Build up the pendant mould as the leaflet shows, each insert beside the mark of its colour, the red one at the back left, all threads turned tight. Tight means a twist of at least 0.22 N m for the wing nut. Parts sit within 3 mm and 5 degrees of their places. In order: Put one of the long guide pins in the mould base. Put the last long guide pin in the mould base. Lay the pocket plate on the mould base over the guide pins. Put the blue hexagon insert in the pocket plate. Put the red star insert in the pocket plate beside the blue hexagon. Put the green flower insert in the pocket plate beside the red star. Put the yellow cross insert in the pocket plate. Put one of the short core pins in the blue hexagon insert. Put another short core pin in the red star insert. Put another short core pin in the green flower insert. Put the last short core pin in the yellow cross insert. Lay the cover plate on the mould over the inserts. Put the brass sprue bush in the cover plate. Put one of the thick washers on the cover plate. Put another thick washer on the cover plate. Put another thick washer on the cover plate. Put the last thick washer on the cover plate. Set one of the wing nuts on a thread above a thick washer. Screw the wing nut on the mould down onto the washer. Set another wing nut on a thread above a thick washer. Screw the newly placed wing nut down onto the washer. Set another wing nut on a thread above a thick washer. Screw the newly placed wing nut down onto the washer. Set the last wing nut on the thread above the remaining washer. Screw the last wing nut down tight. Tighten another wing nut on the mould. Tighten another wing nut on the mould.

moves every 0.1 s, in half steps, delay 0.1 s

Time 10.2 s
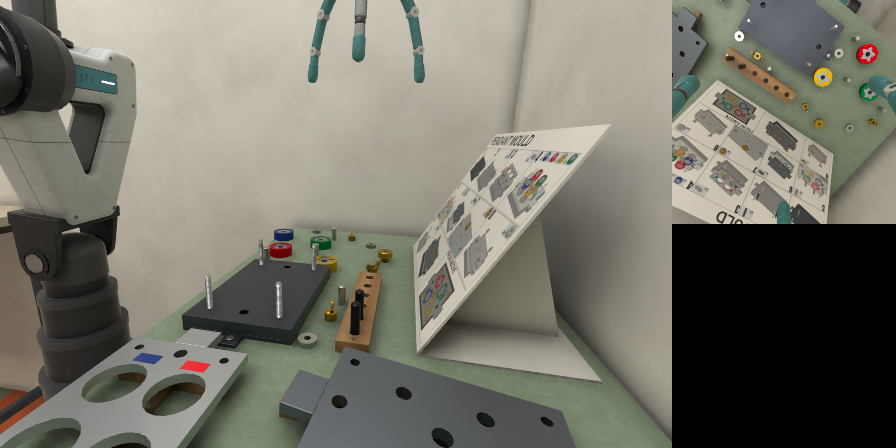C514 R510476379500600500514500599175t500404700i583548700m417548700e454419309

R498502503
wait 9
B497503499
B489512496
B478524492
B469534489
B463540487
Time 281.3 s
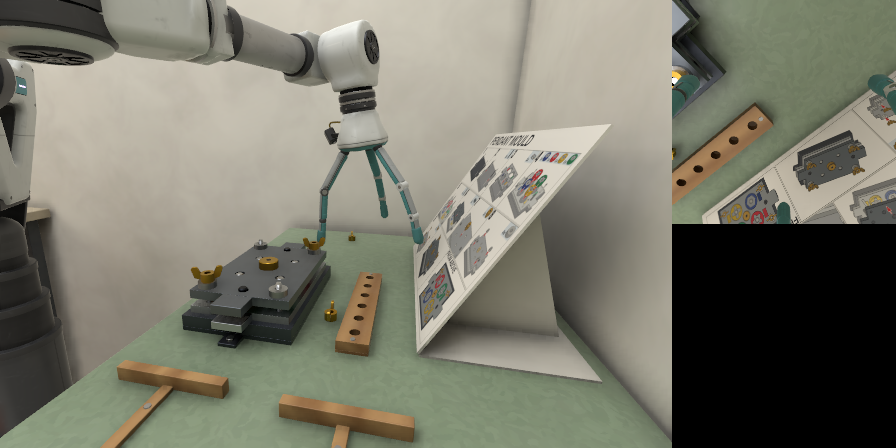C514 R519539395517598504597482517175t500404699i584548700m416548700e438472329

R492502514
R489492514
R486476515t500503501e503486507
R485456512t500499500e503478507
R489442510t500495499e500472504
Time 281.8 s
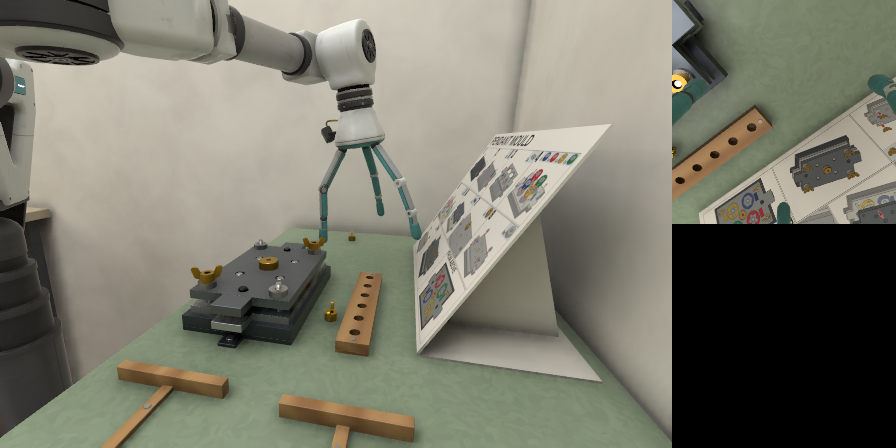C514 R517536397517598504596482520175t500410701i584548700m416548700e438470330

R492446505t500494499e501480505
Rt500496499
R497486501t500498499
hold
hold
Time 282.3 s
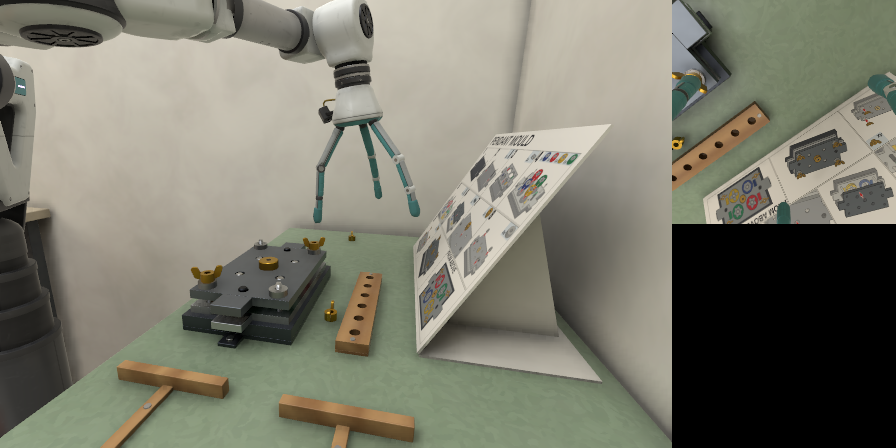C514 R517529398517598504596482521175t500404700i584548700m416548700e438467330

hold
R496492518499492502500t500505500i495498500m505497500
R495486539496484502500t500511500i490495500m510495500
R494486567495474504500t500511500i490495500m509495500
R492492586492466505500t500511500i491495500m509495500
R492498598493462507500t500511500i491494500m509495500
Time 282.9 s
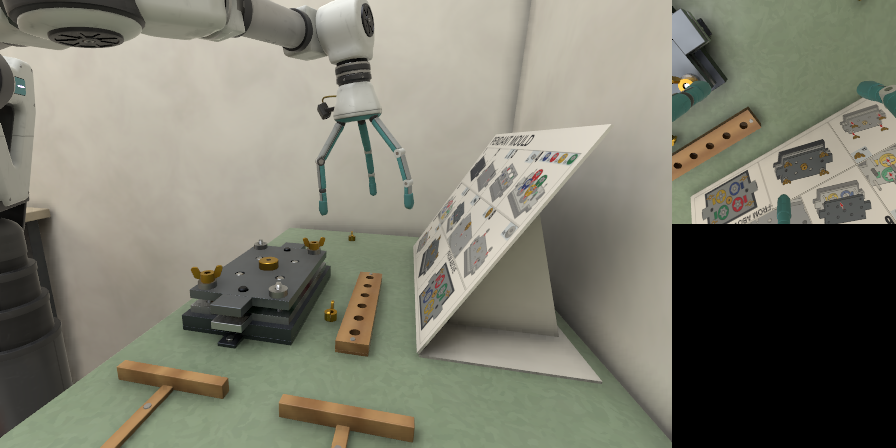C514 R516527407515599503593485534152t500418700i571541700m428541700e442466338

R491500602493460507500t500511500i491495500m509495500e531492592
R491500602493460507500t500511499i491495499m509495499e525488593
R491500600493460507500t500511500i491495500m509495500
R492498601494458506500t500512500i490494500m509495500
R492502601496458507500t500513500i490494500m510494500
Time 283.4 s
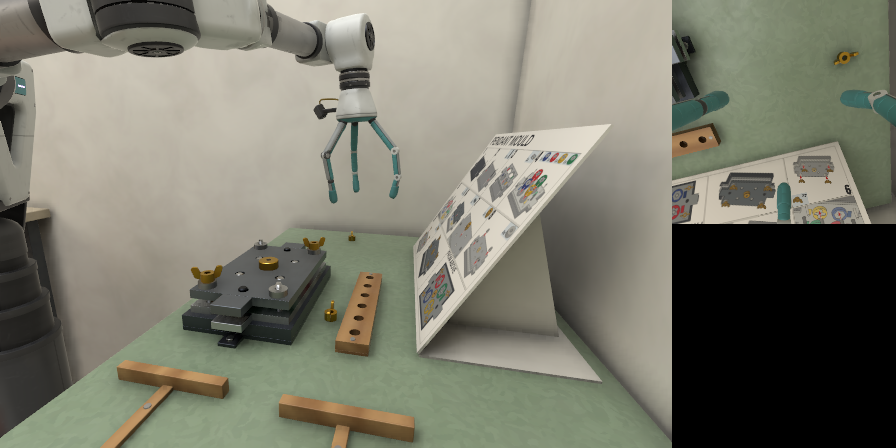C514 R514527428508600501579493561116t500437700i556532700m443533700e447464358

R492508601496460507500t500512500i490494500m510494500
R492516598498460508500t500512500i490494500m510494500
R492534589498464508500t500512500i490494500m510494500
R492552577499468506500t500512500i490494500m510494500
R493574557498476503500t500512500i490494500m510494500e500534566
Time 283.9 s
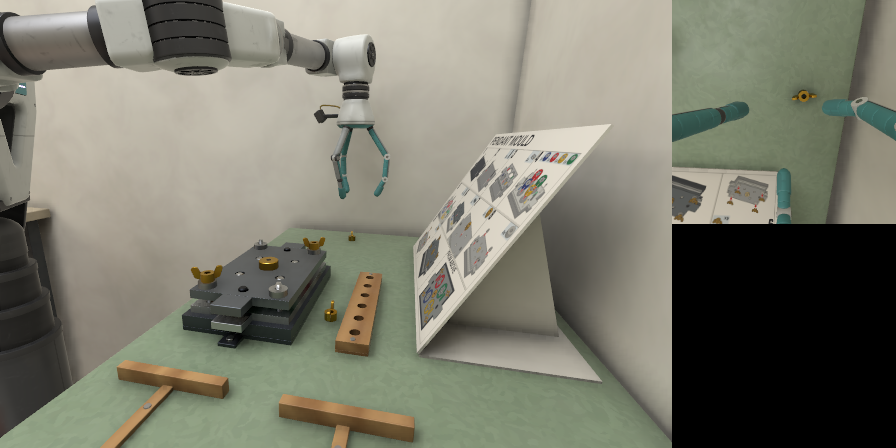C514 R513532448501600500559499581076t500458700i539523700m460523700e449467380

R495584539499484502500t500512500i490494500m511494500e500538547
R496584521t500512500i489494500m511494500e499538525
R496572510t500505500i489494500m511494500
R496548502t500505500i491495500m510494500
R497524501t500504500i495497500m505497500
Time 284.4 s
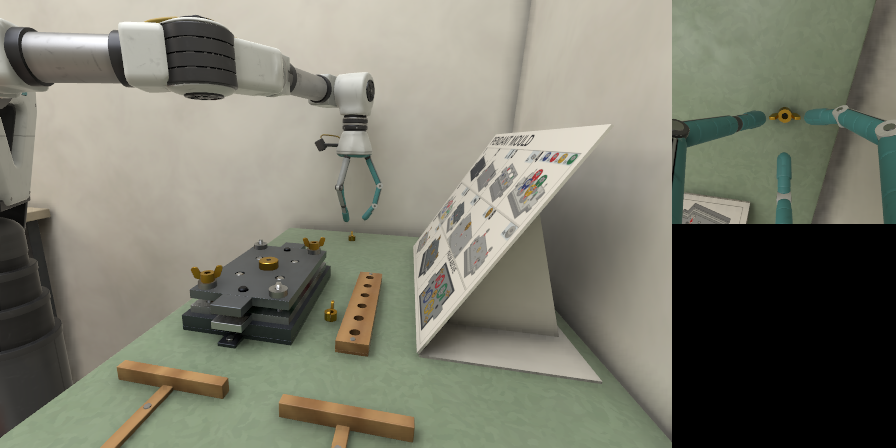C514 R512548453500600500553500585040t500473700i523513700m477513700e449474385

Rt500505499i495497499m505497499
Rt500516495i481489493m519489493
Rt500500501i501500500m501500500
Rt500495502i506503502m494503502
R497512501
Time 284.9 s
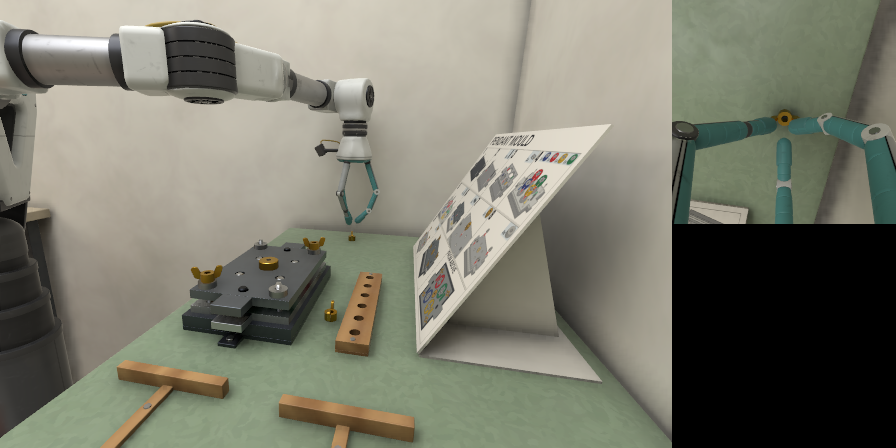C514 R512549453500600500553500585027t500479699i517510699m483510699e449474385

R497532501i503502501
R498550503
R498558503
R497548501
R497530501
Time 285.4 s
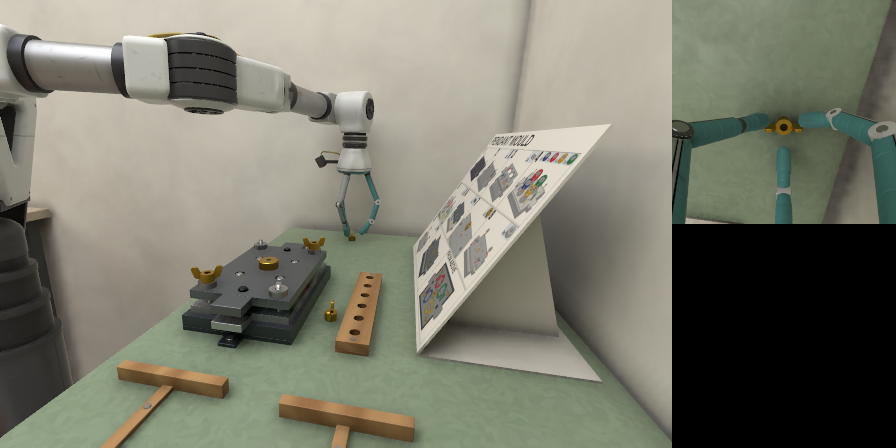C514 R512558453500600500553500585033t500477700i520512700m480511699e448479386

R497512501
hold
hold
hold
Rt500505500i496498500m504498500
hold
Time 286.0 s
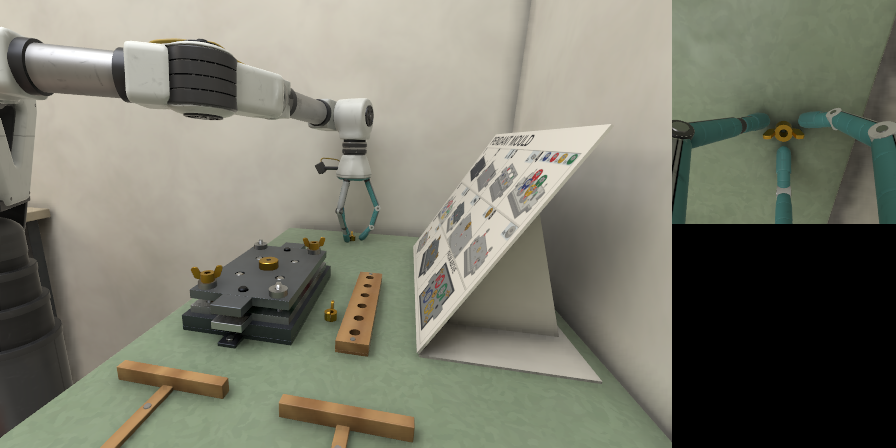C514 R513559453500600500553500585031t500478700i519511700m481511700e448480386

Rt500505500i496497500m504498500
Rt500505500i496497500m504498500
Ri496498500m504498500
Rt500505498i494497498m506497498
Rt500511496i486492495m514492495
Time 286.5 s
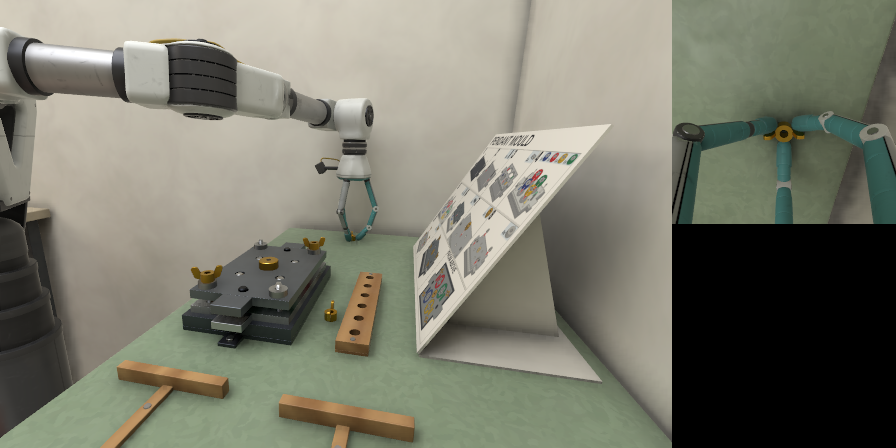C514 R512559453500600500553500585016t500486699i513507699m487508699e448480386

Rt500517494i479488491m521487491
R497486501t500516494i479488491m522487490
R497460501i479489491m521488491
R493422496500498500500t500514495i480490492m520489492e500460496
R487388487500496500500i479489491e502442482
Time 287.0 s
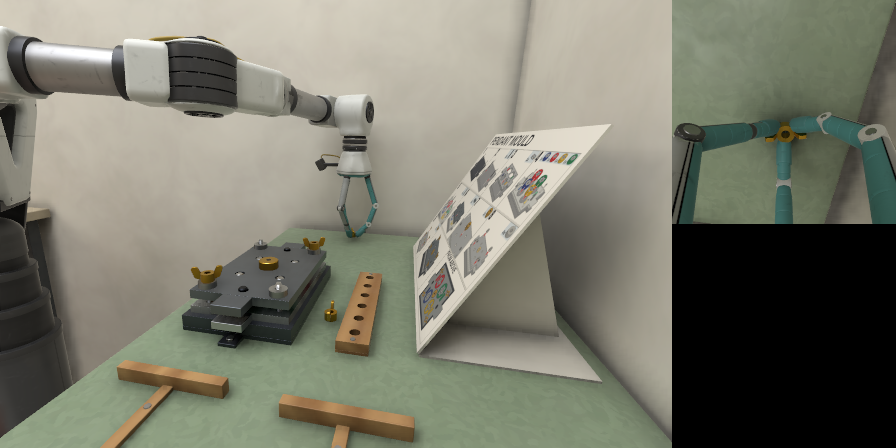C514 R512554453500600500553500585011t500489698i511506699m489506699e449477385

R468378464500492500500m521489491e503438445
R446394434500486500500e501446402
R426426406500480500500t500513496i480489492m520489492
R412460387499476502500
R404486380499474502500
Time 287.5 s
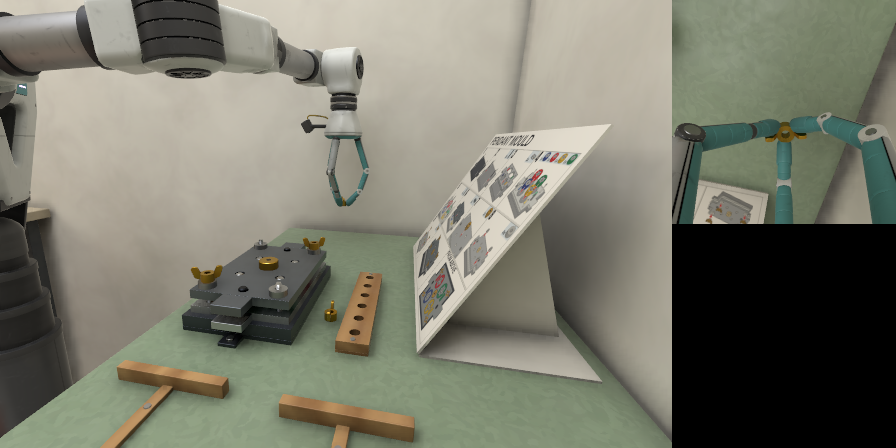C514 R502534439501600500544499590011t500489698i512506699m489507699e448467363

R402498377499474502500t500512496i482491492m518490492
R400500376499472502500t500510497i484492494m516492494e454506350
R400502376499472502500t500509497i485493494m515493494e446504359
R401500378499474502500t500508497m514493494e437506365
R403502379499474502500t500508498i486494495m513493495e430512373
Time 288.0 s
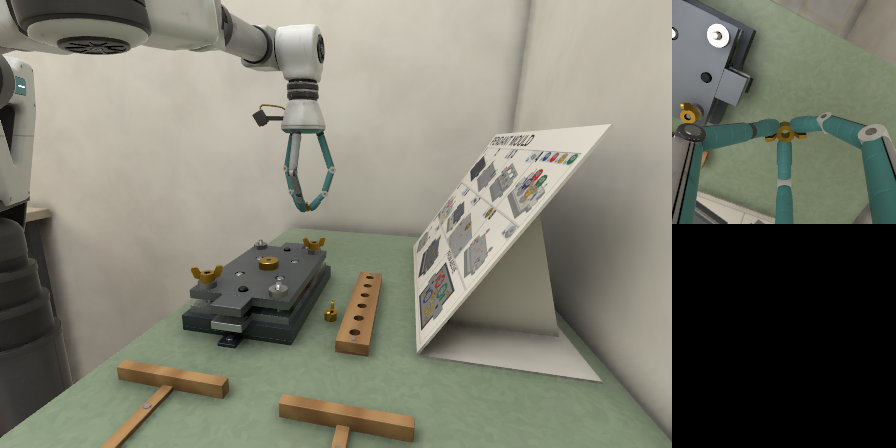C514 R482533412502600500525499597012t500489698i512506699m489507699e438468330

R413504393499476502500e430510389
R430506415499480502500
R452508445t500507497i487495495m512494495
R475506473498494503500t500505498i490496496m510495496
R489504491t500504499i491497497m508496497
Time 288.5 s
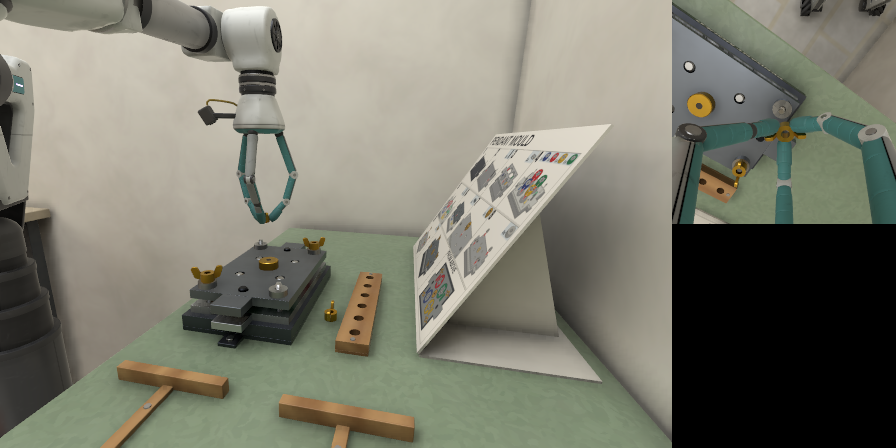C514 R468535395501600500513500599013t500489698i512507699m489507699e427470313

Rt500506498i489495496m511495496
Rt500509497i484493494m516492494
Ri485493494m515493494
R497502501
R496514500i486494495
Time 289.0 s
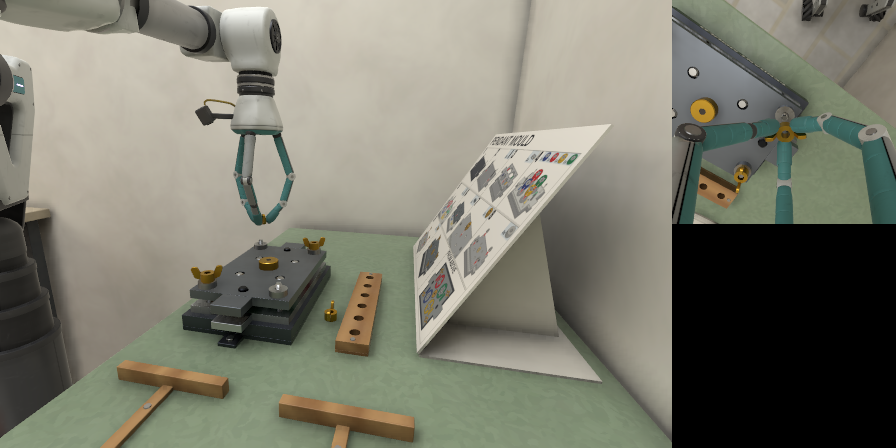C514 R468535394500600500512500599012t500489698i512507699m489507699e427470313

R493526496i485494495
R493536496
R494538499
R496532502
R496526502501506498500
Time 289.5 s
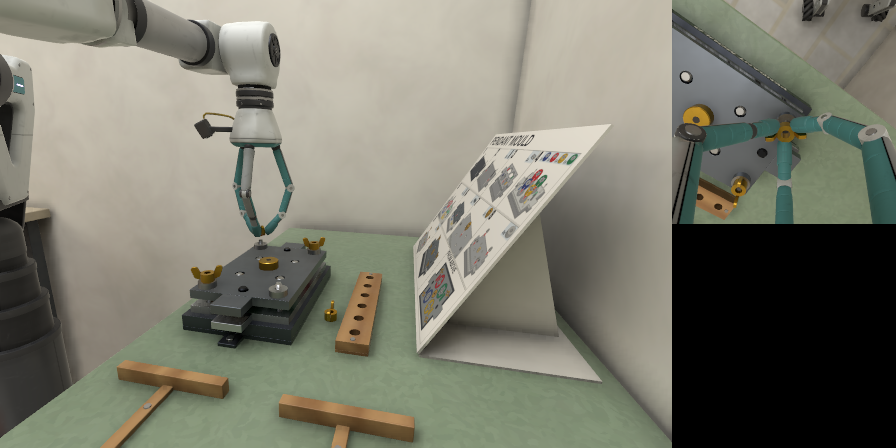C514 R468541394500600500512500599012t500489698i512507699m489507699e426472312

R496514502501542498500t500507498i486494495m514494495
R497506501501582498500i487494495
R496502502500612500500i487495495m513494495e500498500
R495502501500624500500t500506498m512493495
R496502502500626500500i486498496m510492496
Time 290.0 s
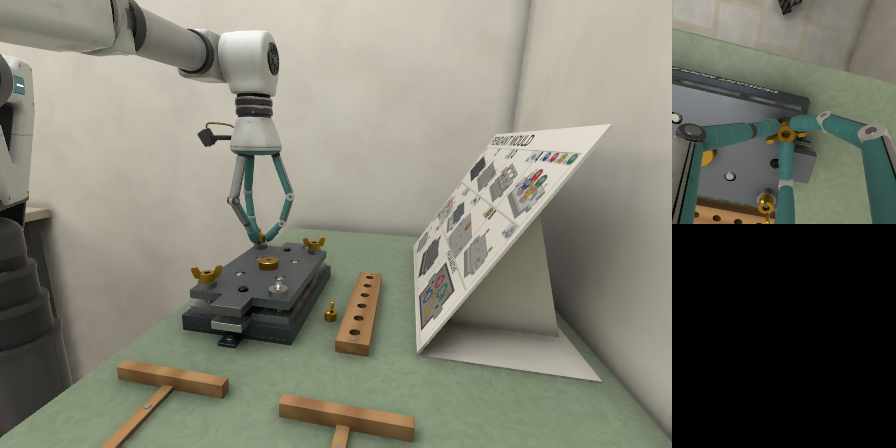C514 R467543394500600500563500577012t500489698i512505699m490509699e426473312

R496502502500620500500m511491495
R496502502500586500500t500507498i485498495m512491495
R497502501500548500500
hold
Rt500506498m511492495
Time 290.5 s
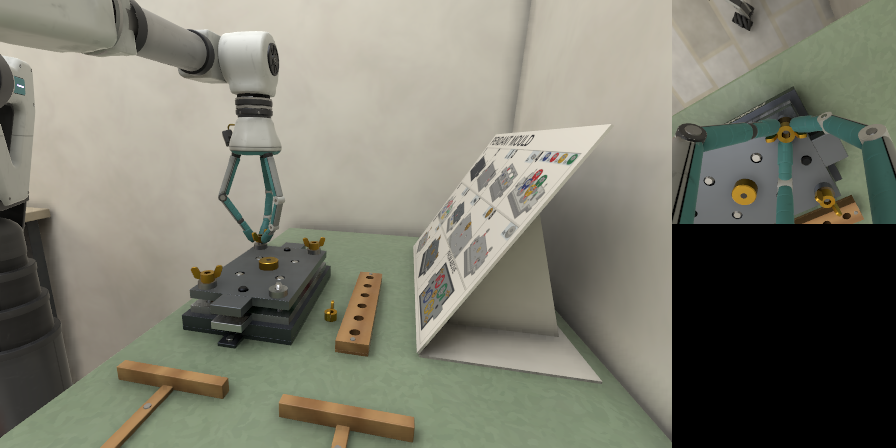C514 R467543394500600500595500531012t500489698i512507699m489508699e426473312

hold
Rt500505499i486498496
Rt500502499i493499498m505496498
R497500501t500501500i500500501m500500501
Rt500499500i501500500m499500500
Rt500498500i501501500m499501500
Ri501501499m498501499
Rt500497500i502502500m498501500
Rt500490500i508505500m492504500
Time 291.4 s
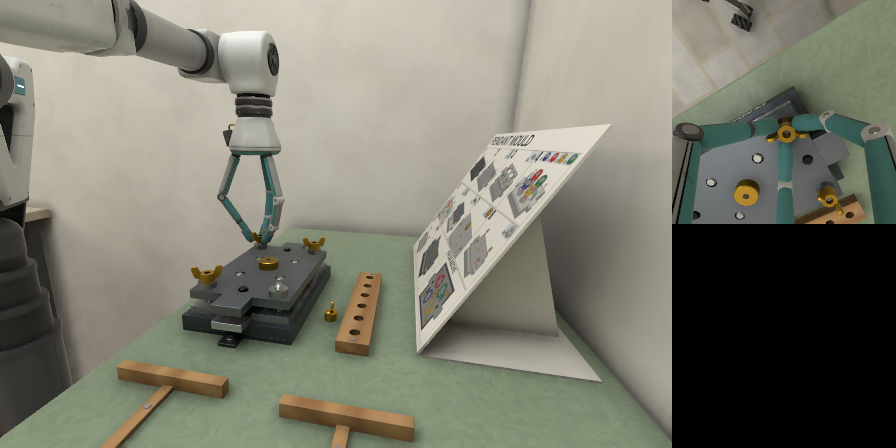C514 R467543394500600500595500531019t500486699i515508699m486509699e426473312

Rt500485501i512508501m488506501
Rt500482501i514509501m485508501
Rt500482500i515509500m484508500
Rt500483500i515509500m484508500
Rt500483500i515509500m485508500
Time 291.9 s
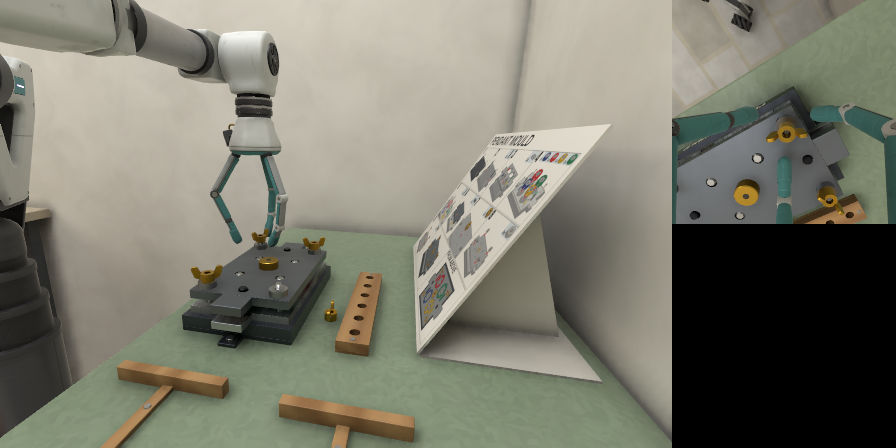C514 R467543394500600500595500531070t500458699i537521700m464521700e426473312

Rt500484500i515509500m485509500
Rt500484500i515508500m485509500
Rt500484500i515508500m485509500
Rt500483500i514508500m485508500
Rt500483500i514509500m485508500
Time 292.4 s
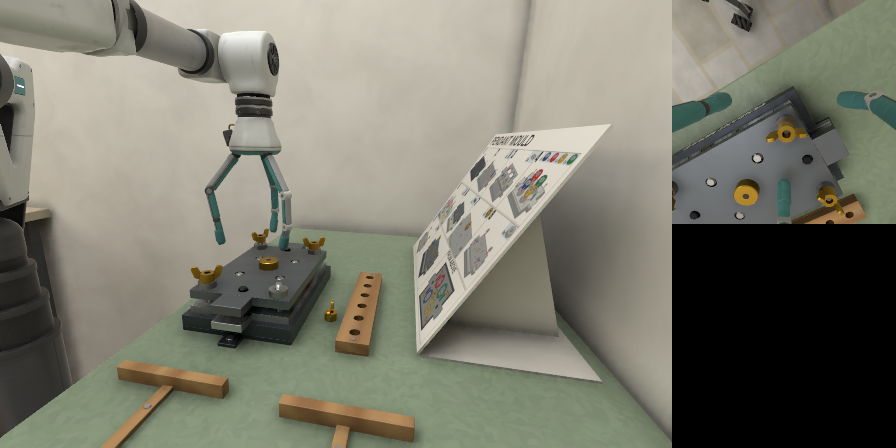C514 R467543394500600500595500531127t500430700i561535700m439535700e426473312

Rt500484500i514509500m486508500
Rt500484500i515508500m486508500
Rt500485499i513507499m487508499
Rt500491500
Rm497502500
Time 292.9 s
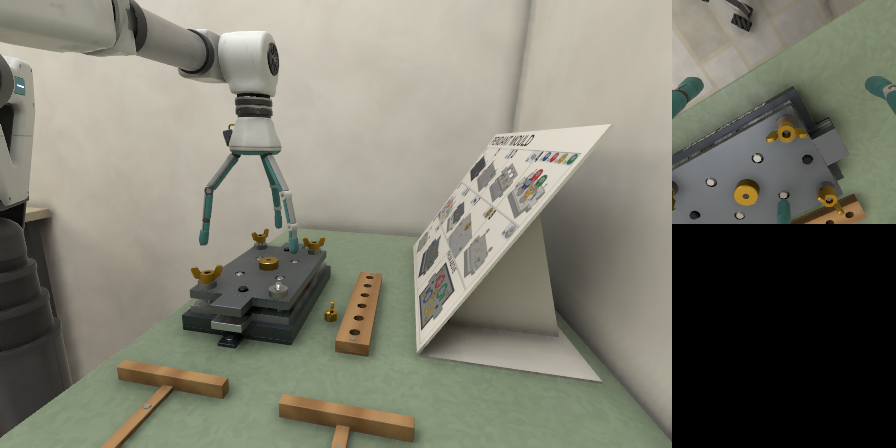C514 R467543394500600500595500531175t500404699i584548699m417548699e426473312

hold
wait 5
R498486503500498500500
R498466503e498482499
R500448516503486499500
R500442531505468496500
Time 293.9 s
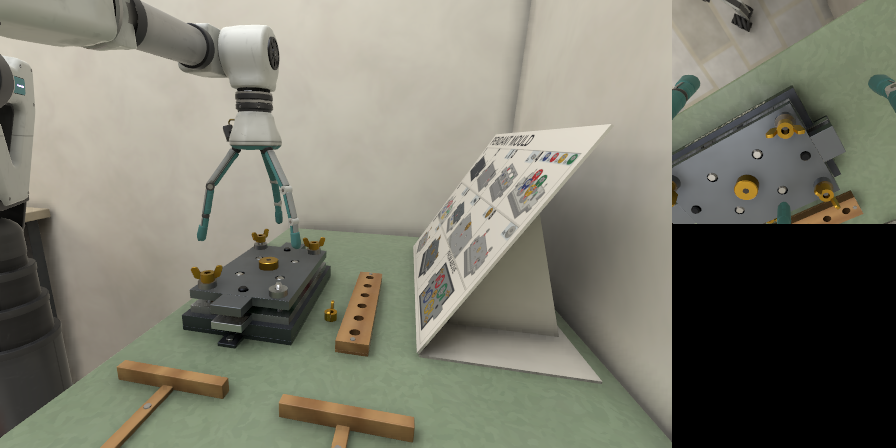C514 R467538394500600500594500533175t500404700i584548699m417548700e427471312

R503452549508450495500
R506470560509440494500
R507488565511434493500
R508498568510430492500
R508500568511430490500
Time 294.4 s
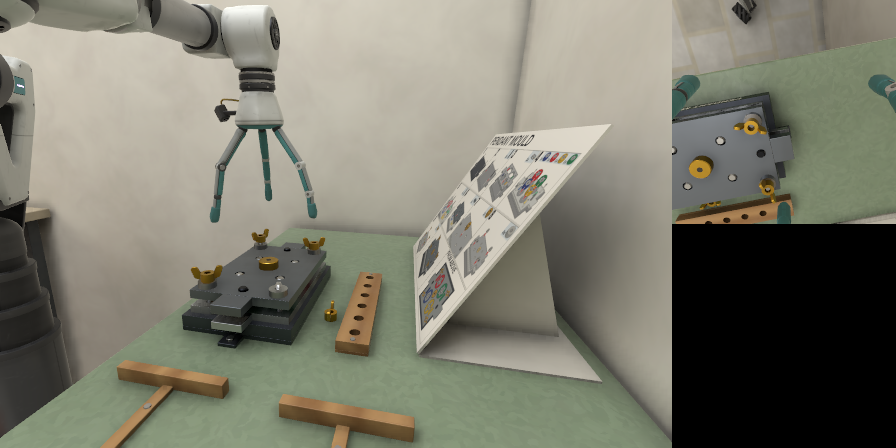C514 R469532407503600508572493569175t500404700i584548699m417548700e431469318

R507500570510430487500e518500525
R505504564510434487500
R504506554507444488500
R501508540505460491500
R502506524503478495500
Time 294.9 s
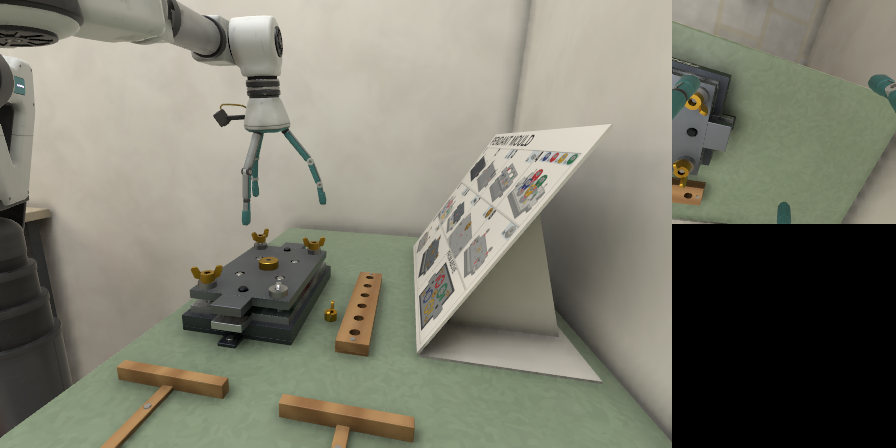C514 R471533420505599516534484593175t500404700i584548699m417548700e435470323

hold
hold
hold
R499520502
R502538501
R507538500
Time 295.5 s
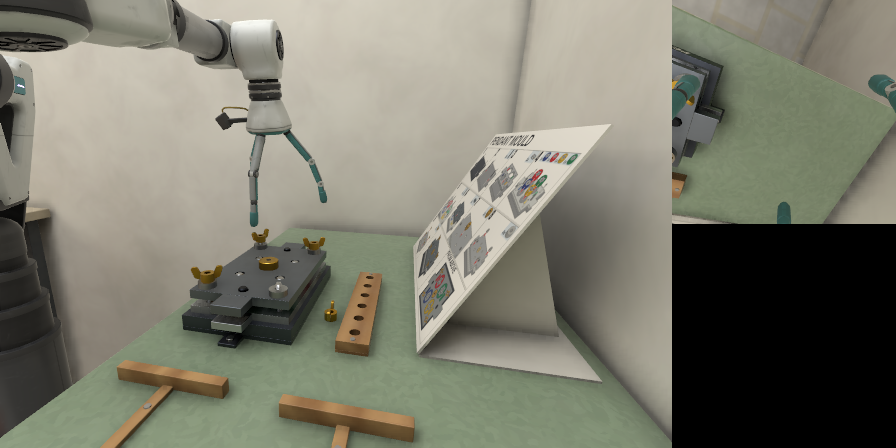C514 R471534421506598516530483594175t500404700i584548699m417548700e435471324

R515522498
R524506496
R529502492
R531500484
R529500476
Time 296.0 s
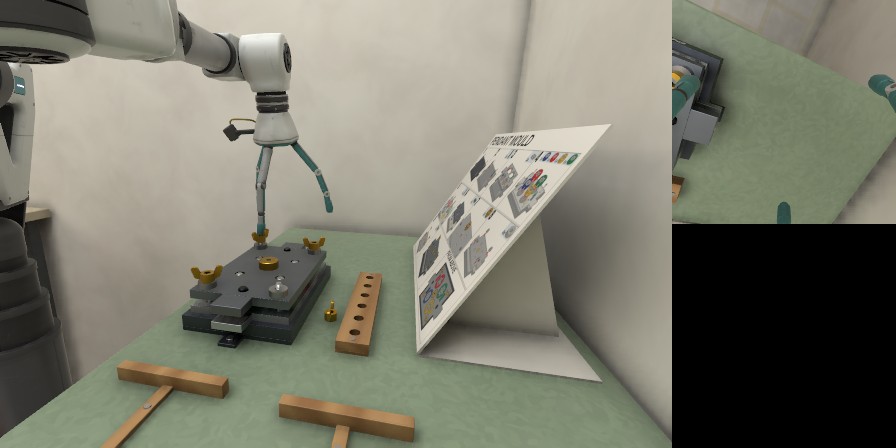C514 R476538420505598517531483594175t500404700i584548699m417548700e435473324

R521500466
R508502460t500497499
R487502464
R470502472t500495498
R456500487t500494497
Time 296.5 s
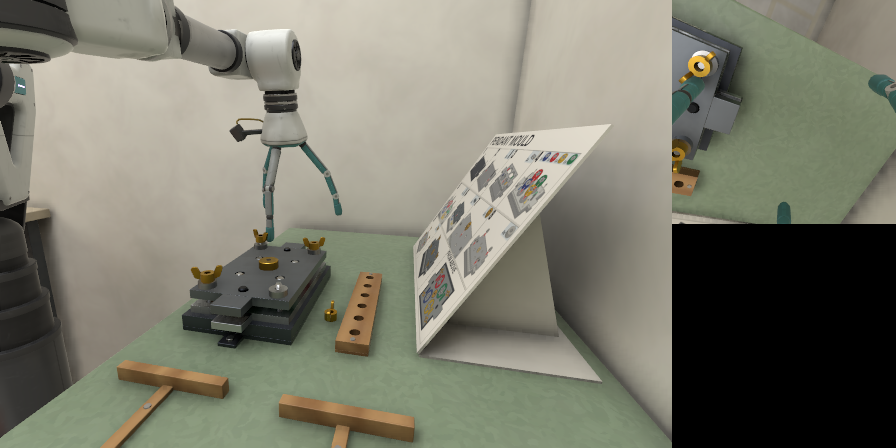C514 R478538414506598517531482594175t500407701i584548699m417548700e432473319

R450500502t500494497
R452500520t500494498e498494496
R461500533
R480500540
R498502541t500503501
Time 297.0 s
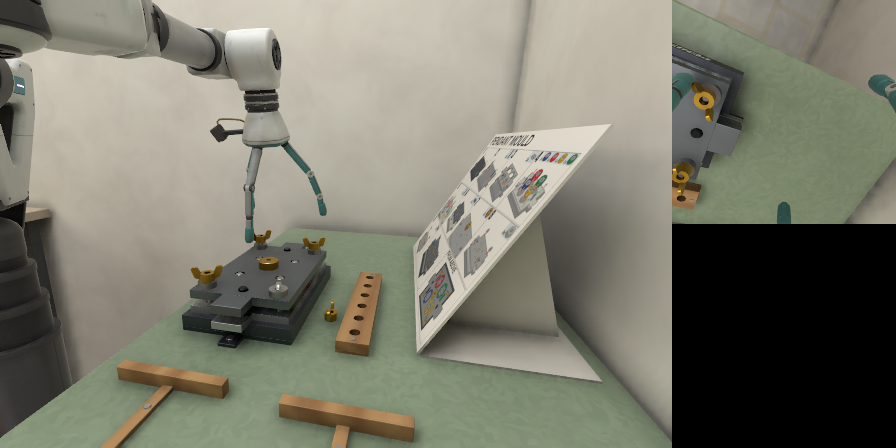C514 R470538415506598517530482594175t500398697i584548699m417548700e432473319

R518502532500500500500t500505502
R531502522t500506503
R541500506t500507503
R546500490t500506502
R542502474t500505501
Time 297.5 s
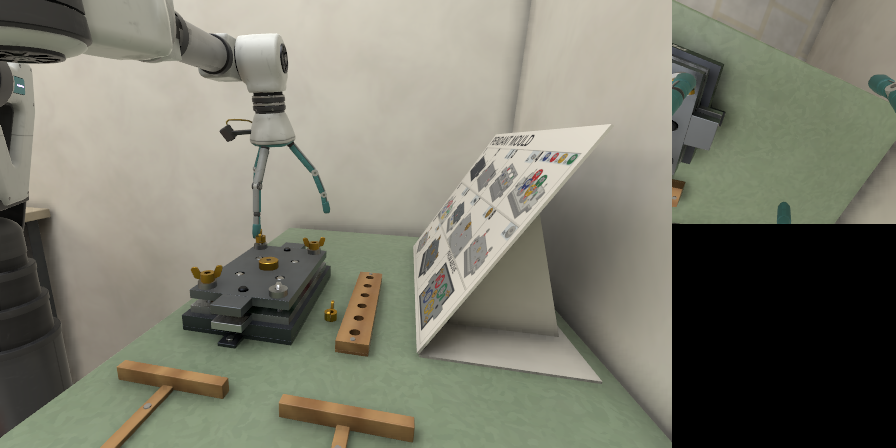C514 R474538421505599516531483594175t500403700i584548699m417548700e435473324

R531502465
R507502462t500499500
R487500464t500496499
R470500472t500494498
R457502486t500492498
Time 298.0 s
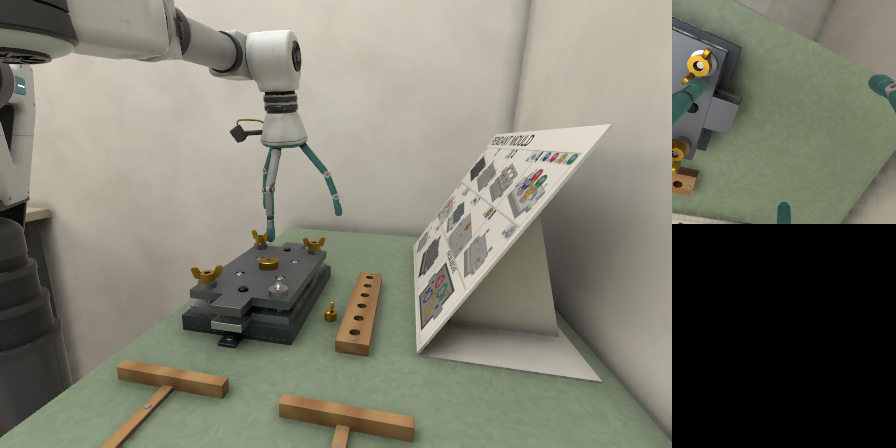C514 R478539414506598517530482594175t500409701i584548699m417548700e432473319

R452502501t500492497
R452502517t500494498
R461500530t500496498e506494509
R474500538e514490520
R498500538t500502501e518496525
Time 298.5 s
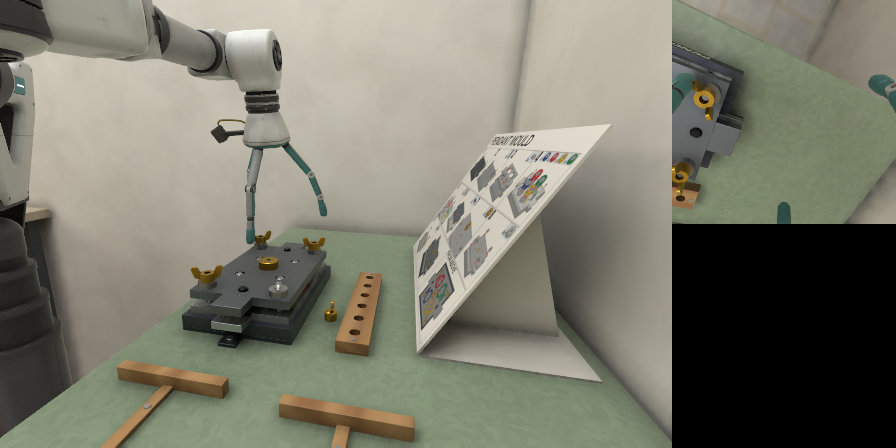C514 R470539415506598516529483594175t500398698i584548699m417548700e432473319

R516500535t500504502e518500525
R530502523t500506502e516502524
R541500509t500507502
R545500492t500506502
R542500477t500505502
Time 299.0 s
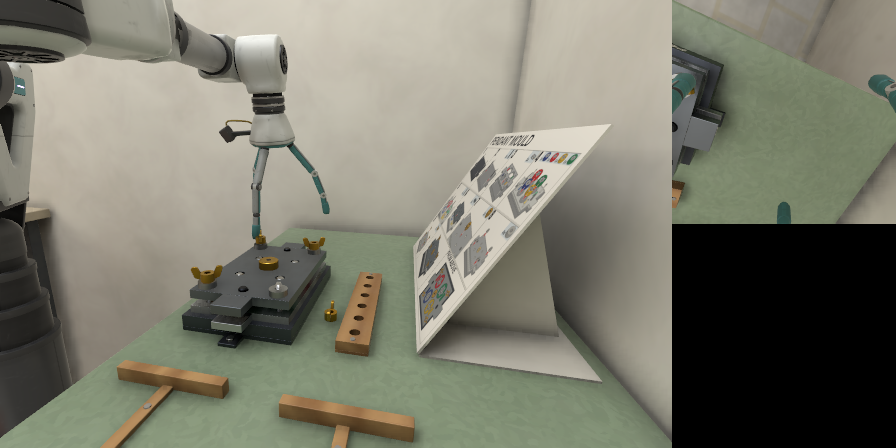C514 R474539421505599516531483594175t500403699i584548699m417548700e435473324

R531502465
R510502461t500499500
R490502463t500496499
R473502472t500494498
R458502484t500493497
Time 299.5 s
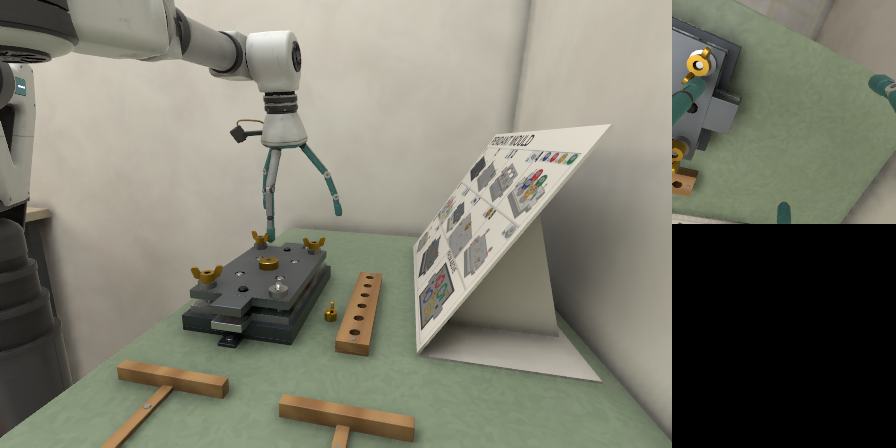C514 R479539414506598517530482594175t500409701i584548699m417548700e432473319

R452502499t500492497
R453500516
R459500529t500495498
R474500538
R494502541t500501501
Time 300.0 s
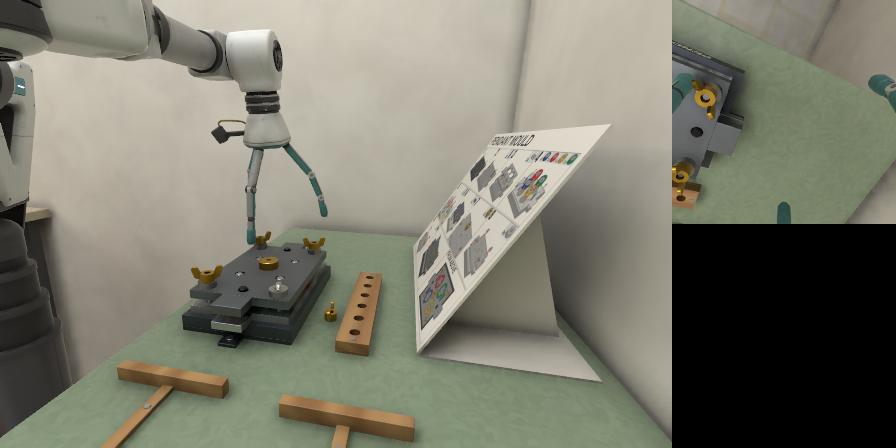C514 R470539415506598517529482594175t500398697i584548699m417548700e432474319

R514500534t500504502e518494528
R529500525t500506503
R540500511t500507503
R545502495t500507502
R542502477t500506502
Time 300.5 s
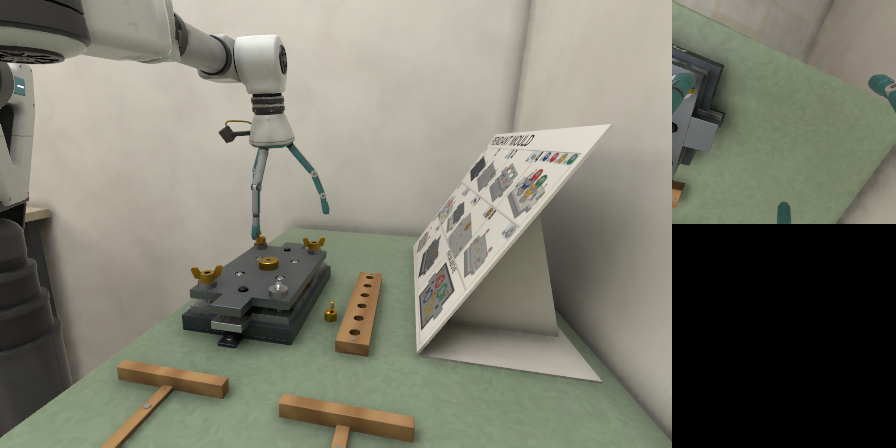C514 R474539421505599516531483594175t500402699i584548699m417548700e435473324

R534504464
R512502461t500499500
R492502463t500496498
R473500472t500495498
R459502482t500493497
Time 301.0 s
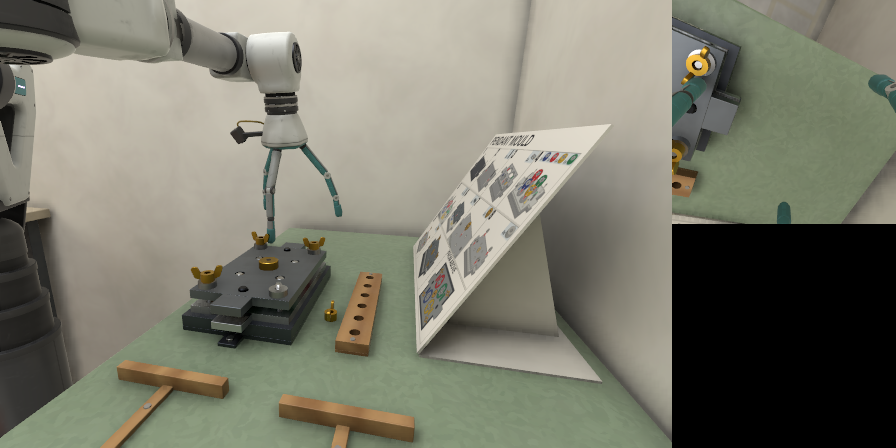C514 R479539414506598517530482594175t500409701i584548699m417548700e432474319

R452500499t500492497
R449502514t500493498
R459500529t500495498
R471500536
R490500539t500501500e516492524
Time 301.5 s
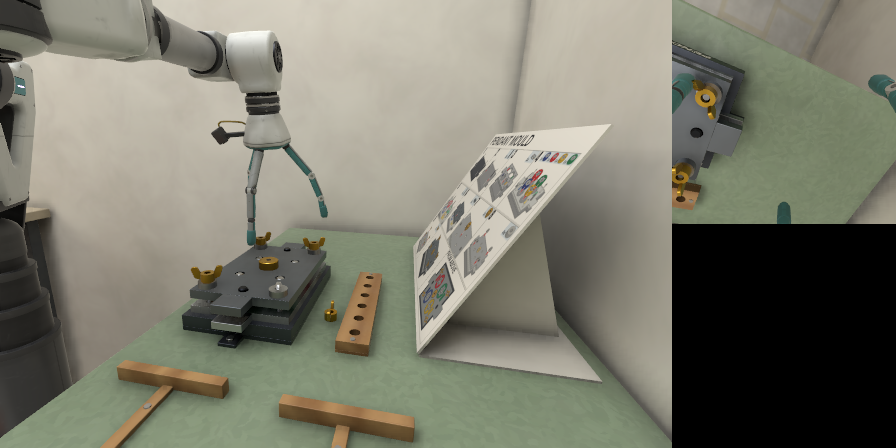C514 R470539415506598517529482594175t500399697i584548699m417548700e432474319

R504500535t500503502
R517500527500506500500t500505502
R529500518500514500500t500506503
R554500500500536500500t500507503
R575500480500556500500t500507503
